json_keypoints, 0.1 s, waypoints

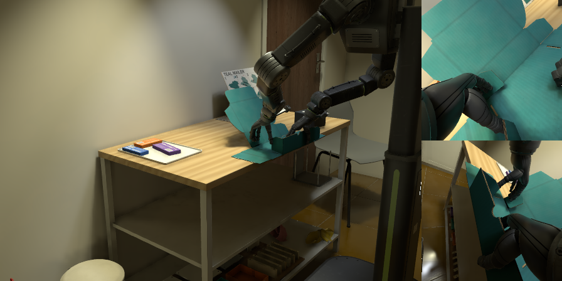R 340 -30 816, -5 -5 -100, 75 66 -6, 59, tips 13 8 104, 17 82 104, 3 78 104, -10 71 102, -23 72 92. L 439 104 841, -8 -10 -99, -97 22 5, 72, tips 12 3 105, 17 -81 106, 3 -82 105, -10 -83 102, -24 -83 89. Base. Camera -521 1587 1339, 62 -73 -27, -76 -64 -1
{"right": {"points": [345.5, -24.2, 935.8, 310.3, -55.7, 818.6, 369.5, -3.6, 813.5], "thumb": [13.1, 8.3, 104.3], "index": [17.3, 81.8, 104.4], "middle": [3.2, 78.3, 103.8], "ring": [-10.5, 71.0, 102.0], "little": [-23.4, 72.2, 91.6]}, "left": {"points": [448.4, 116.3, 959.7, 394.4, 114.1, 843.1, 484.2, 93.5, 838.4], "thumb": [12.1, 3.4, 104.9], "index": [17.0, -81.0, 106.1], "middle": [3.3, -81.9, 105.1], "ring": [-10.4, -82.5, 101.7], "little": [-23.7, -82.5, 88.7]}, "base": [0.0, 0.0, 0.000]}

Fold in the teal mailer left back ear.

{"right": {"points": [345.0, -24.4, 927.2, 311.8, -53.8, 811.1, 360.1, -11.8, 804.5], "thumb": [12.8, 8.9, 104.4], "index": [17.8, 74.6, 105.8], "middle": [3.6, 76.3, 104.8], "ring": [-10.5, 70.8, 102.0], "little": [-23.4, 72.8, 92.0]}, "left": {"points": [453.8, 109.9, 954.5, 408.1, 105.6, 837.4, 481.2, 88.8, 833.6], "thumb": [13.1, -12.6, 106.9], "index": [17.0, -75.0, 107.1], "middle": [3.3, -76.9, 105.1], "ring": [-10.4, -82.4, 101.7], "little": [-22.9, -82.5, 88.3]}, "base": [-0.3, 0.4, 0.000]}
